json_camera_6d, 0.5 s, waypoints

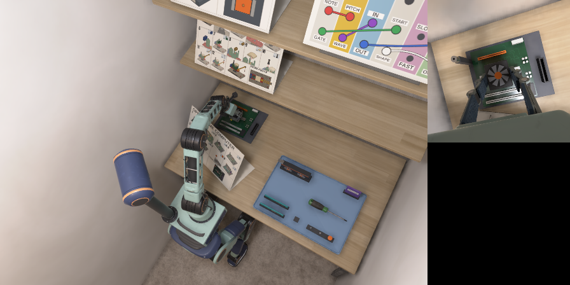R 123 -175 1975, 36 11 93, 83 42 -37, 57. Base. Camera 1800, -19 -41 -89
{"arm": {"position": [0.123, -0.175, 1.975], "rotation": [0.428, -0.902, -0.058, 0.829, 0.418, -0.372], "gripper": 0.057}, "base": [0.000, 0.000, 0.000]}

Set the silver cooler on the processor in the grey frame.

{"arm": {"position": [0.124, -0.172, 1.980], "rotation": [0.428, -0.902, -0.059, 0.829, 0.418, -0.372], "gripper": 0.049}, "base": [0.000, 0.000, 0.000]}
